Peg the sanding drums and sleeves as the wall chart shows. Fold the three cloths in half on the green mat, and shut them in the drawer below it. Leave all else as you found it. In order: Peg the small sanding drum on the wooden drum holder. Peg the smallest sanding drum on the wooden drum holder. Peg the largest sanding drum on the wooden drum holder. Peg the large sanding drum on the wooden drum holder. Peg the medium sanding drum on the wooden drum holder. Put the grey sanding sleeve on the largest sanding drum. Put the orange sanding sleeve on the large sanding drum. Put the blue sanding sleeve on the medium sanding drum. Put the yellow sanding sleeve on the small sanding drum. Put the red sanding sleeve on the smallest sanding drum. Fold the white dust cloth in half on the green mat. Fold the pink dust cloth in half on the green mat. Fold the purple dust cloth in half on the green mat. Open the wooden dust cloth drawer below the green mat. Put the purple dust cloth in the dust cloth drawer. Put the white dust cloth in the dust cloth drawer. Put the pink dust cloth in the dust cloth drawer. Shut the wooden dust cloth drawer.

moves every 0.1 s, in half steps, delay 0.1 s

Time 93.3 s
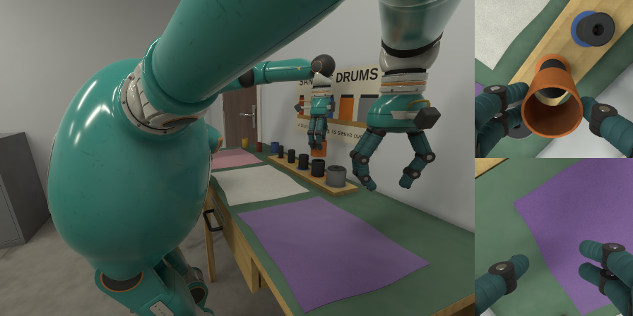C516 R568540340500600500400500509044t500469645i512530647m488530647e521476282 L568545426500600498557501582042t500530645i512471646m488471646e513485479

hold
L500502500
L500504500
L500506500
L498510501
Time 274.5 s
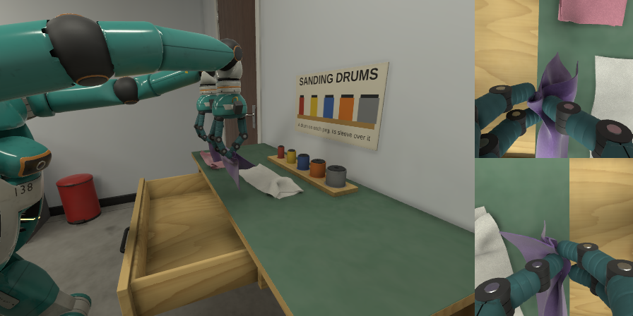C516 R498537391500600500406500466000t500500644i512511648m488520645e447484337 L478539444500600500594500534001t500498643i512476645m488485648e406495455

hold
hold
hold
hold
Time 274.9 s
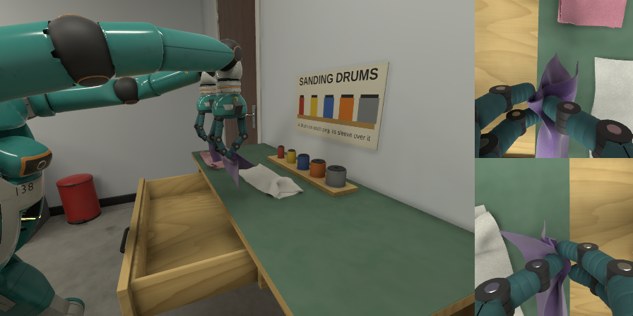C516 R498537391500600500406500466000t500500644i512511648m488520645e447484338 L478539445500600500594500534001t500498643i512476645m488485648e405495455

hold
hold
hold
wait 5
R495500497 L495500497
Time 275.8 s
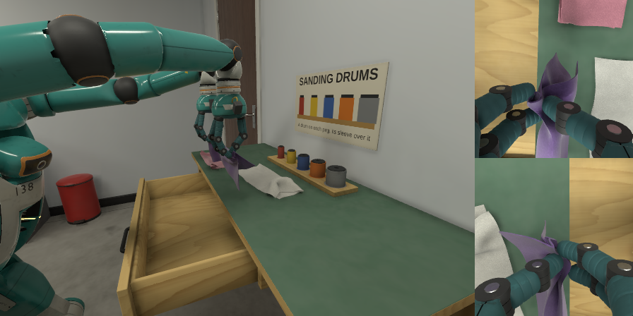C516 R498537391500600500406500466000t500500644i512511648m488520645e447484338 L478539445500600500594500534001t500498643i512476645m488485648e405495455

R490502494 L491502496
R485504492 L484504494
R481504491 L479504491
R472504487 L474504486
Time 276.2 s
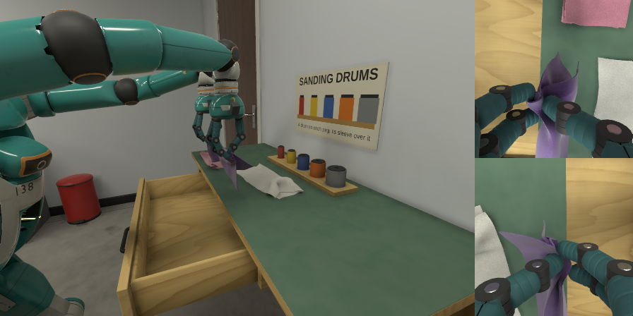C516 R496538390500600500406500466000t500500644i512511648m488520645e447483334 L476540444500600500594500534001t500498643i512476645m488485648e404496458

R467506484 L467506484
R464512481 L464510483
R462520481 L464518483500500500500e480506534
R467530484 L469530485e481506530
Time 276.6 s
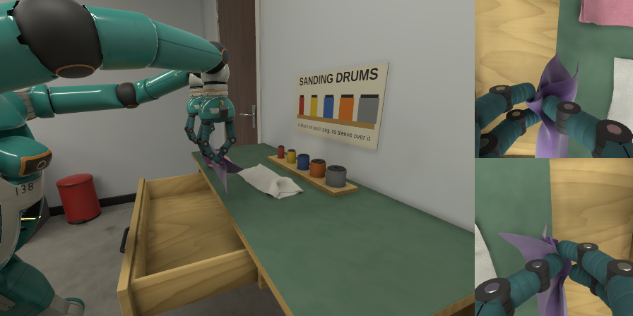C516 R489539387500600500406500466000t500500644i512511648m488520645e449482325 L469541441500600500594500534001t500498643i512476645m488485648e400499466

R474536488 L475538490
R483542492 L483544492
R488546495 L488546495
R493548496 L493546498
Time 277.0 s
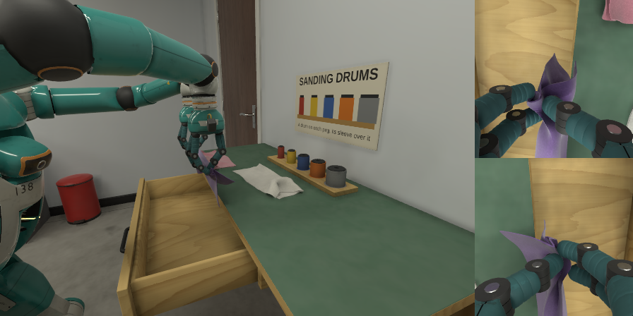C516 R483547385500600500406500466000t500500644i512511648m488520645e450484318 L464549438500600500594500534001t500498643i512476645m488485648e397502471

R493544498 L494546500
R493544498 L493544498
R493540498 L493540498
R495534497 L496532499
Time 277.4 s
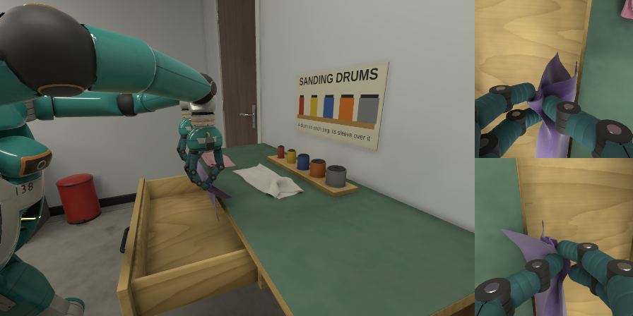C516 R482557384500600500406500466000t500500644i512511648m488520645e451488317 L462559437500600500594500534001t500498643i512476645m488485648e396508472

R498526499 L498526499
R498518499 L498518499
R498512499 L498512501
R500506500 L498506501
